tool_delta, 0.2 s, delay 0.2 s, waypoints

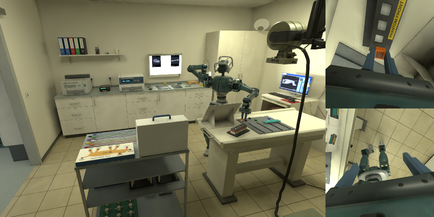R 533 447 2257, 0 100 0, -77 0 64, 110. L 865 736 1695, 0 100 1, -57 -1 82, 23. Base. Camera 876, 0 34 94, 100 1 0

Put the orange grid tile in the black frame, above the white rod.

R500500500 L513496536502500501492 B500500500
